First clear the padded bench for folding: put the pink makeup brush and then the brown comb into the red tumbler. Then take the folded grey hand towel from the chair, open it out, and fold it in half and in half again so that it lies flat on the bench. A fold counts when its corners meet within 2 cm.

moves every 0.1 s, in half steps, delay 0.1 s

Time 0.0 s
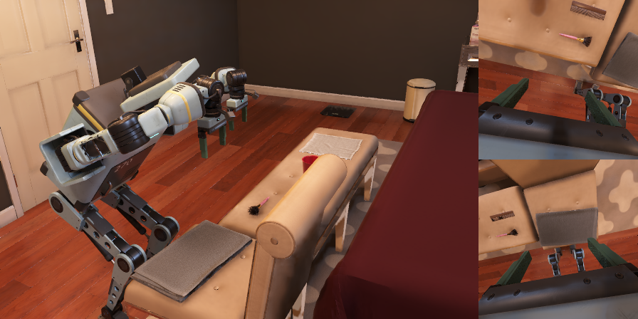C524 R473650610500600499453499412110e416613562 L493674733499600500453500412110e450645791

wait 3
L501502502500498500500
L501504504500494500500
L502506506500492500500
L503506508501492502500
L503508508501492502500
L503510508501490502500
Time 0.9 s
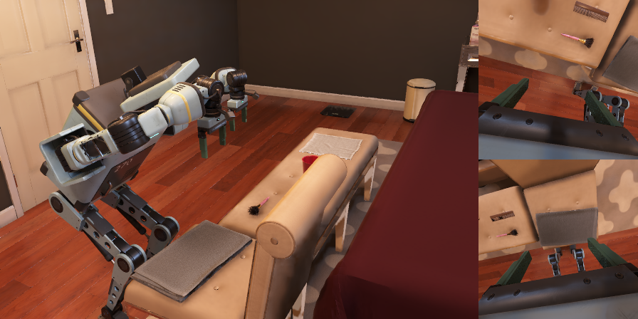C524 R473650610500600499453499412110e416613562 L494675734499600500458500409110e449645792

L503510510500486500500e497510502
L504512512500484500500e496514505
L504514512501484502500e495512503
L504516512501484502500e495506503
L503520515501482502500e493508505
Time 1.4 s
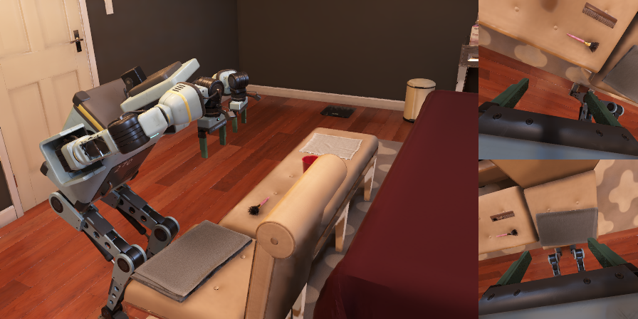C524 R474649610500600499453499412110e416613562 L494678737498600501468500405110e448647792

L503520515501480502500e493510505
Re500500500 L503522515501478502500e492516503
L503524515501478502500e493516500
Re499500498 L503526515502476503500e492518503
L502530513501476504500e494520499
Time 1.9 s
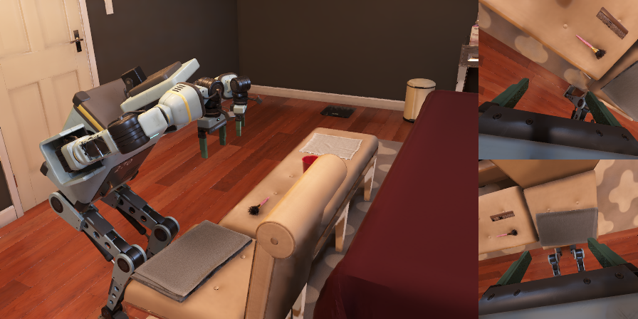C524 R473650610500600499453499412110e416613562 L495684741496600502486501401110e446651793

L502532513500476503500e491520501
L501536512501474504500e493524500
L500536510501474504500e494524499
L501538509501474504500e494524499
L500542507502474506500e496530498
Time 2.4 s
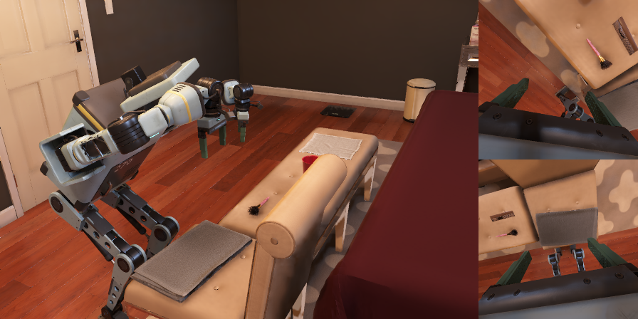C524 R474650610500600499453499412110e416613561 L496693744491600501512502401110e444657794

L500544503502474506500e499530496
L499544498502474506500e499530496
L498546497502474506500e500534493
L498548494503476505500e501534492
L496550488503476505500e503532490
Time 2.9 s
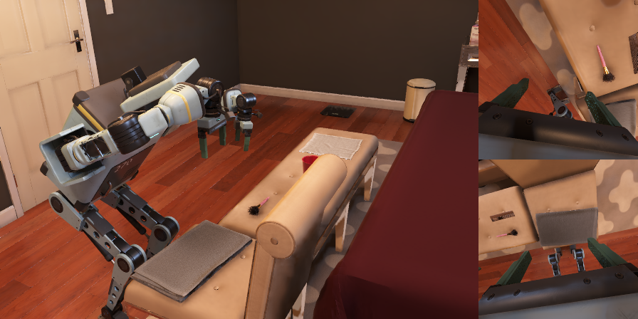C524 R473649610500600499453499412110e416613561 L495705745486599500536505407110e444665792

L497550482502476506500e506536488
L498548480502478506500e510534486
L498550477505480507500e513534484
L498548472503480505500e513534481
L497548468503482505500e514538478
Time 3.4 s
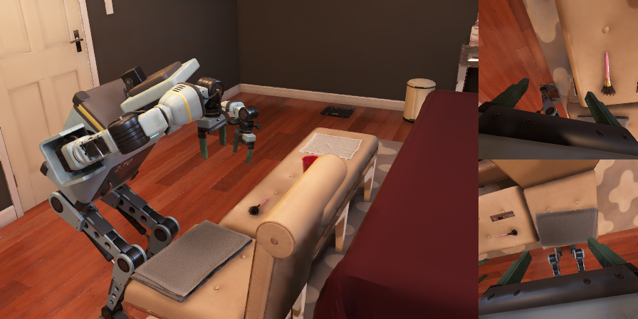C524 R473649610500600499453499412110e416613562 L495719741480598500554511416110e446673789

L497546465505484504500e517536476
L500546461508484504500e522530475
L498544460507486503500
L499542457507486503500
L499538457508488501500e526524472
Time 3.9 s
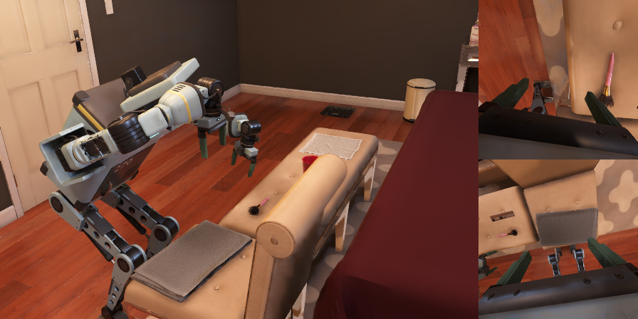C524 R474649610500600499453499412110e416613562 L494731731476597502565518427110e451682782

L500534456510490500500e531518471
L500532456510490497500e530516469
L502530454510492497500e529516468
L503528456511492495500e531510468
L504524458511494495500e531506468
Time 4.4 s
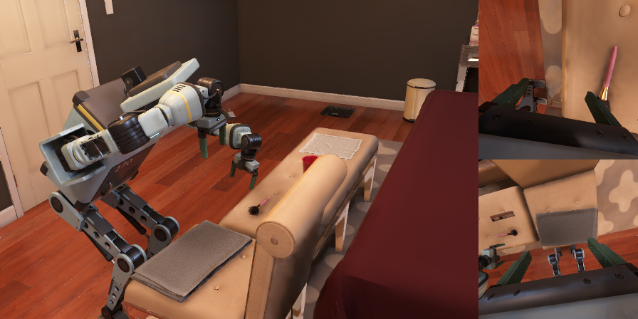C524 R473649610500600499453499412110e416613562 L494741719475596509572525435110e459688774

L504520460513494494500e531504468
L508518463513494491500e531502468
L507516465512496489500e531500468
L509514467512496489500e530496469
L511512470512496489500e531494468
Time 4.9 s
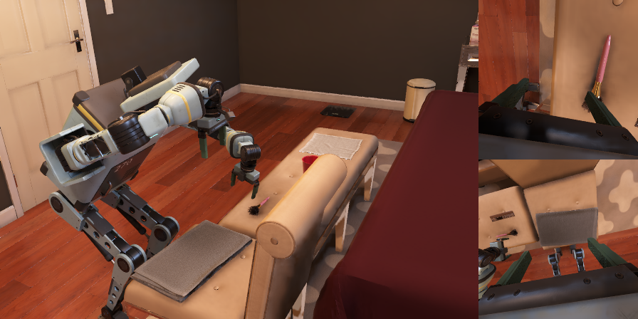C524 R474650610500600499453499412110e416613562 L495746709482596520577527442110e468689765

L513508474512498486500e530490469
L514506478512498486500e529488472
L515504480511498485500e528486470
L516504481511498485500e526486474
L518502485511498485500e525484473
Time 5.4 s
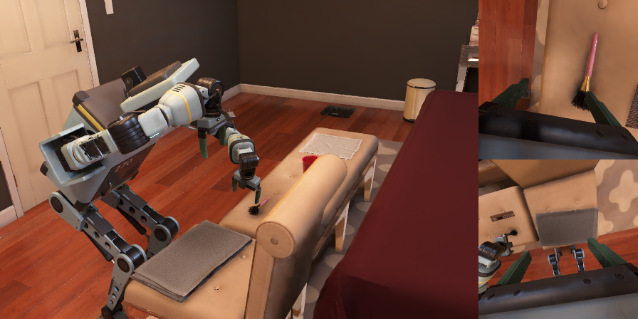C524 R473650610500600499453499412110e416613562 L499749702493595531582523447110e476686756

L519500489511498485500e523484477
L519498492510498483500e521482478
L519496492510498483500e521482481
L520496493508498484500e519482482
L519496496507498485500e517482483
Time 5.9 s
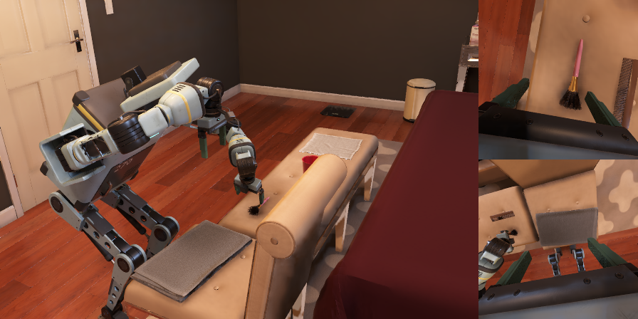C524 R473650610500600499453499412110e416613562 L504749699507591540586515451110e482682749

L520494498507498485500e516482484
L519492499508500487500e513484484
L519492499508500487500e512484486
L517494500506500488500e511484488
L516496501505498489500e510486490
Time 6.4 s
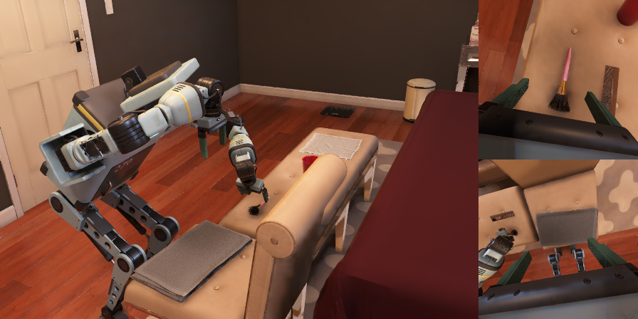C524 R473649610500600499453499412110e416613562 L509747698518586547588507453110e486677745

L513494501503498490500e507488493
L511494502503500490500e505490494
L510494500503500493500e505490494
L507496500502500496500e505494494
L506498501502500496500e504496495
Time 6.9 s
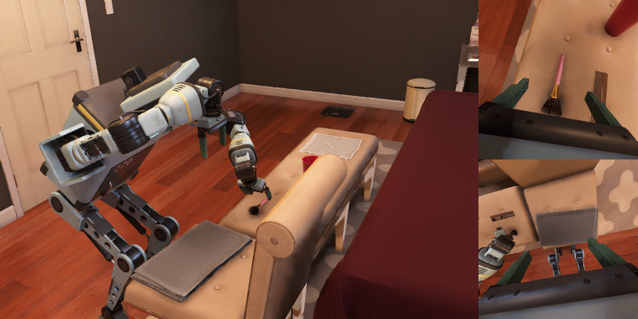C524 R473649610500600499453499412110e416613562 L513745698525583550588501453110e488674743

hold
hold
L500500500
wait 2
L501504502500500500492
L501510502500500500472
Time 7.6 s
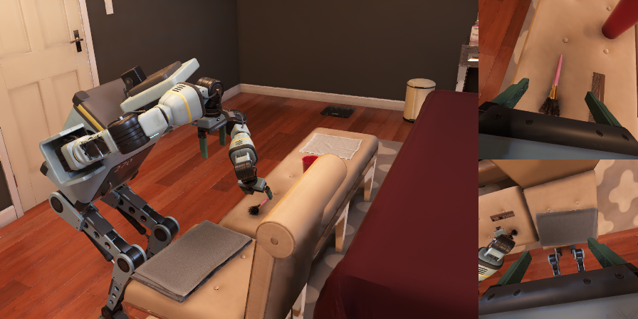C524 R473650610500600499453499412110e416613562 L514745698527582551588500453110e489674742

L500518503
L500524503500502500470
L500526503
L497528502500502500482
L498532501
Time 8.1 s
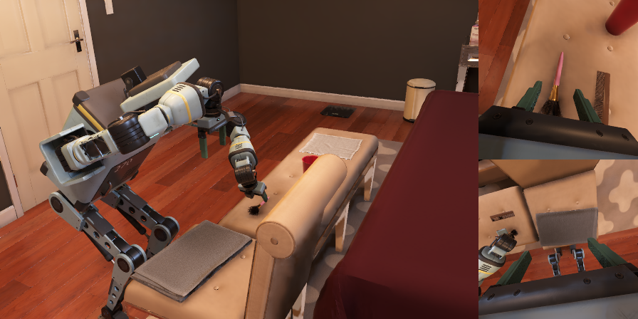C524 R473650610500600499453499412110e416613562 L513751699527582550588500453056e488676742

L501534502
L501540502
L498542501e498514487
L499532498
L500520500
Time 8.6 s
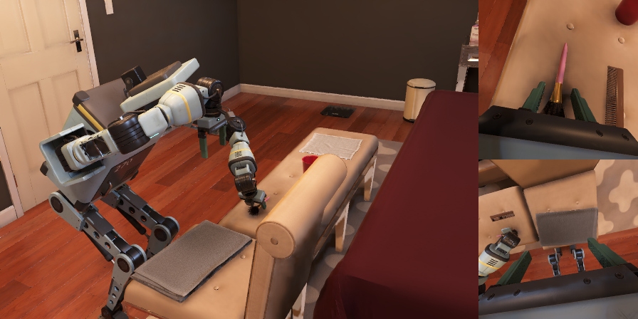C524 R474649610500600499453499412110e416613562 L513761700527582551588500452051e487680740

hold
L500504500
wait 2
L500504500499500498495
hold
L502504499499500498495
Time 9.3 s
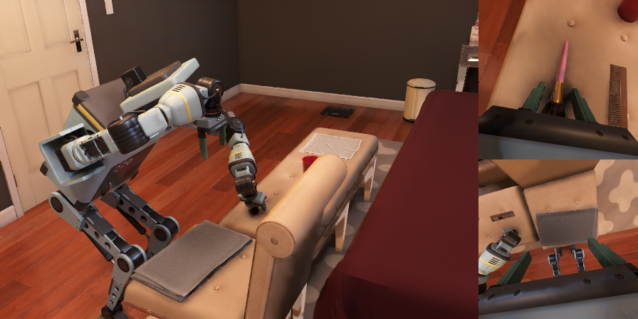C524 R473650610500600499453499412110e416613561 L513762700527582551588501452047e487681739

hold
L504504499497500500495
hold
L504504499499500498495
hold
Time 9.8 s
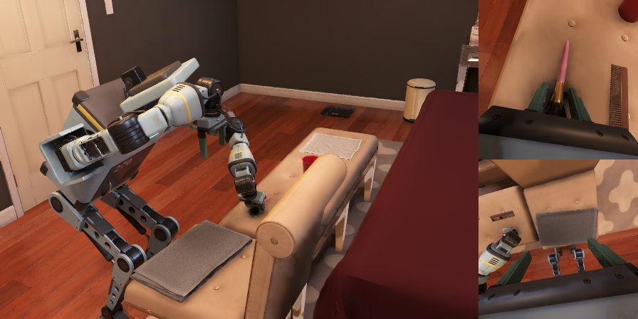C524 R473649610500600499453499412110e416613561 L513762700527582551588501452039e487681739

L503504500499500498495
hold
L503504500499500498495
hold
L504504499499500498495
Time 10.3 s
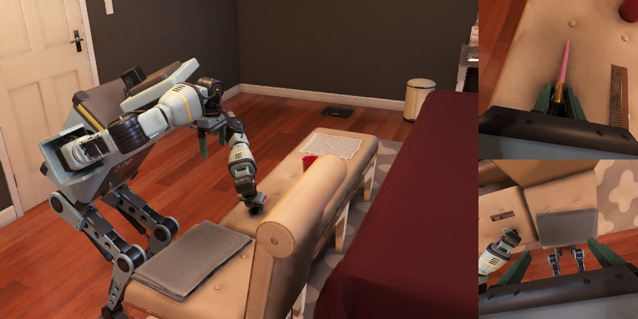C524 R473649610500600499453499412110e416613561 L513762700527582551588501453028e487681739

hold
L504504499499500498495
hold
L503504500499500498495
hold
hold
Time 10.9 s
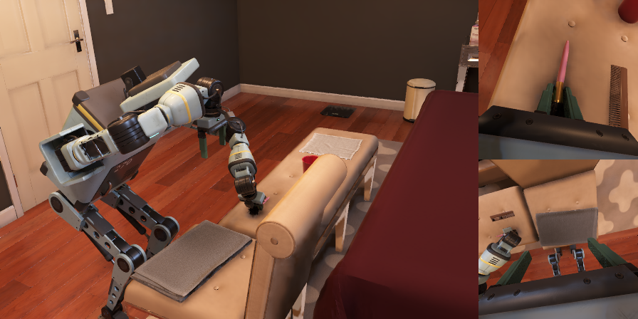C524 R473649610500600499453499412110e416613562 L513762700527581551588500453021e487681739

hold
L503490500497500500500
L503472500494498499500
L503442500494496499500
L501422502492494499500
L508418504486490498500e502454540
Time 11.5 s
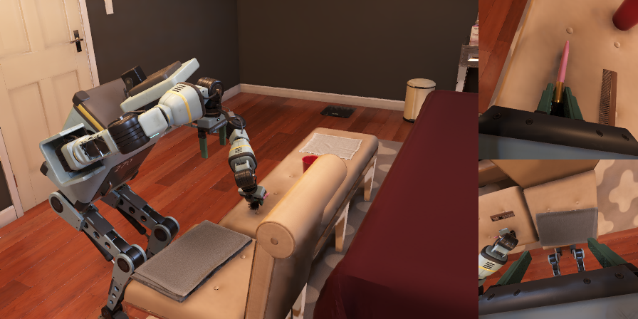C524 R473650610500600499453499412110e416613562 L513754700527583548589498454021e487678742

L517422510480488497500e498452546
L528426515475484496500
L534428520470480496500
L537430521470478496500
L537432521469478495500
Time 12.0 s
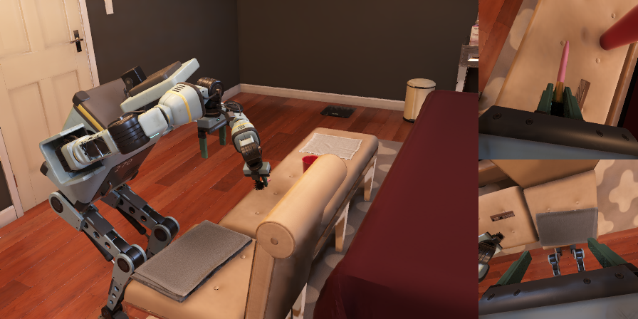C524 R473650610500600499453499412110e416613561 L520733703524591533594486470021e485667755

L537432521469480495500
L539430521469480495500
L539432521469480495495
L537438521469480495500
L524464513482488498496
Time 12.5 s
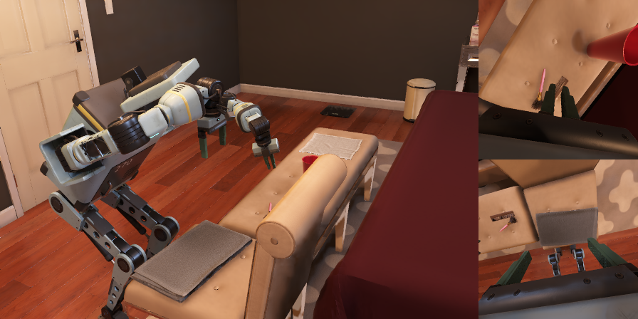C524 R473650610500600499453499412110e416613561 L530715709524596510597476494012e478658768

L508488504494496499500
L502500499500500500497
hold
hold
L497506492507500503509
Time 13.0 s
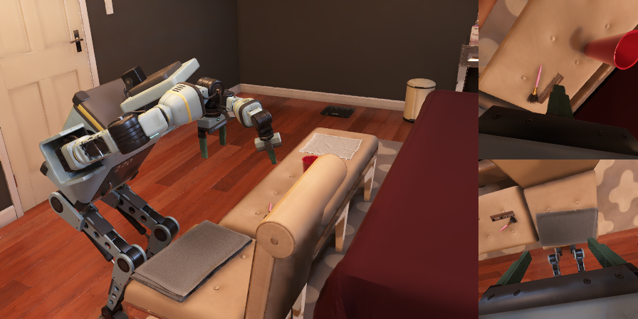C524 R473650610500600499453499412110e416613562 L532712710524597506597476499000e476656771

L493516480513500505526
L491528463523500508500
L487538453531500512521
L485548447536500513500
L486556446536500513500
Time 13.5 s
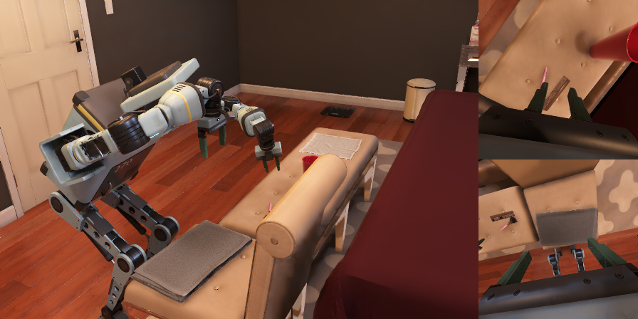C524 R474650610500600499453499412110e416613562 L530718701517596524599484495043e484661759

L486568446532500511500
L486576449530502511500e524538399
L486582449527502510500e517538395
L488578452524500510500
L491560463517500507500
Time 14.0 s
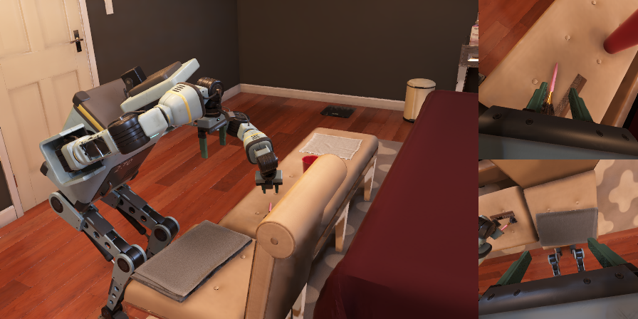C524 R474649610500600499453499412110e416613562 L526738687507586551600497491043e492671731

L494540477512502504500
L497518490
hold
hold
hold
L500516500
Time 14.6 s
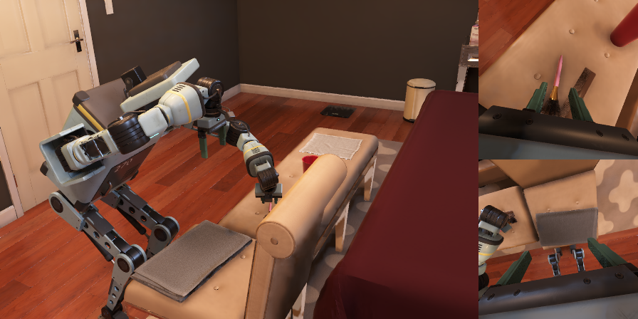C524 R473650610500600499453499412110e416613561 L525745683506582557600500490043e492677719

L498532501
L498550501
L500560503
L498558501
L500546500e493516483
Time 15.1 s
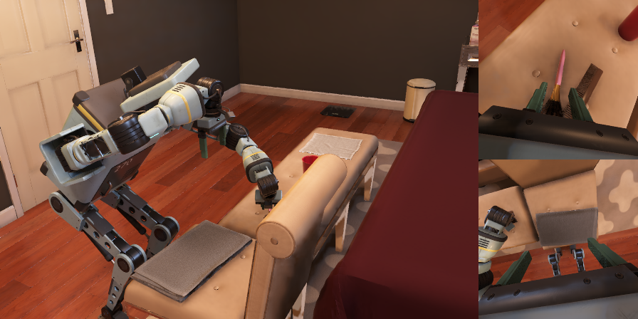C524 R473650610500600499453499412110e416613561 L524755684505582557600500491043e490682717

L502532499
L500520500
L499510498
L500504500
hold
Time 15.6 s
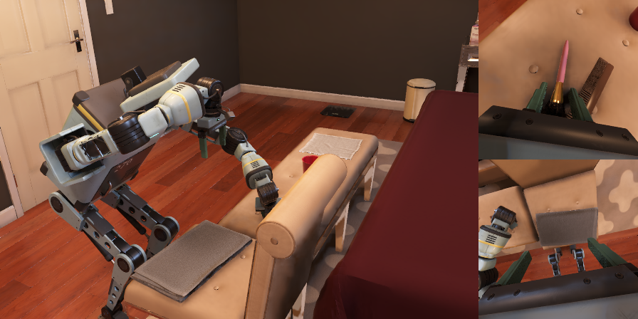C524 R473649610500600499453499412110e416613561 L524762683506582557600500490043e488684714

hold
L500504500500500500494
hold
L501504502499500498494
hold
L501504502499500498494
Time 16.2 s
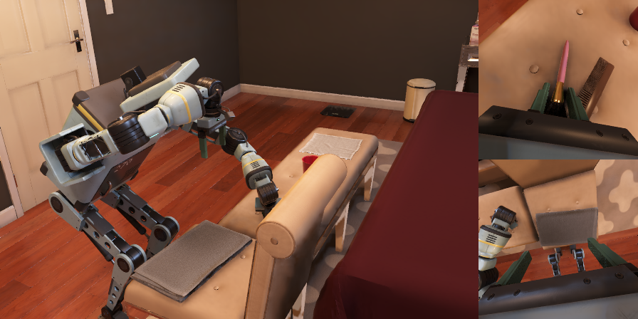C524 R473650610500600499453499412110e416613561 L524762683505582557600500490033e488685713

hold
L504504502500500500494
hold
L503504500499500498494
L501504502499500498500
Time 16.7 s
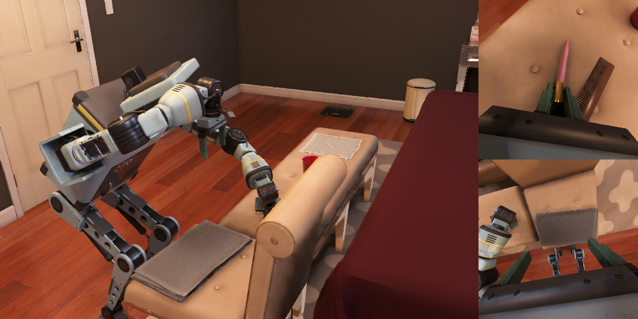C524 R473649610500600499453499412110e416613561 L524762683505582557600501490022e488685713

L501504502500500500494
hold
hold
hold
L501490502497498500500
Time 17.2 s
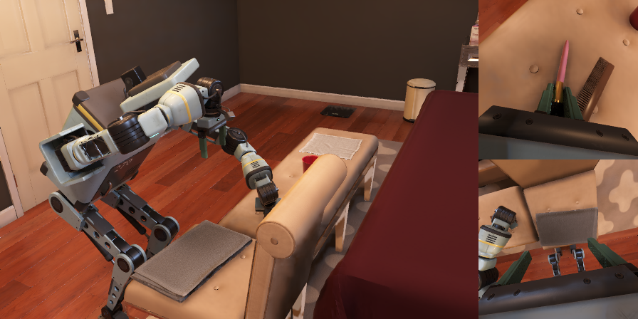C524 R473649610500600499453499412110e416613561 L524762683505582557600500490021e488685713

L501472502496498498500
L503444500493498497500
L501424502493496497500
L509416509488492496500e516456550
L516418516483490493500e513454560
